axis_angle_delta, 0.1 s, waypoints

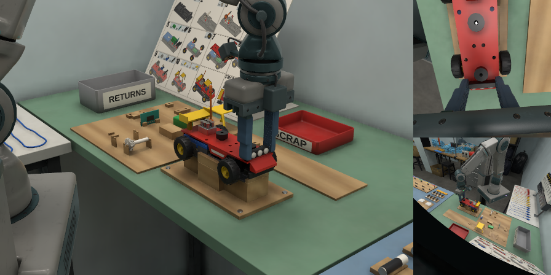R 90 -436 96, 0 1 -100, 53 -85 -1, 43. Base. Camera -752 -260 476, 92 -10 -39, -11 -99 -1

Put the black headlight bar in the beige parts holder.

position: -0.2 -0.2 0.3; rotation: -0.06 0.18 -0.98 0.8; gripper: 3.3
base: 0.0 0.0 0.0
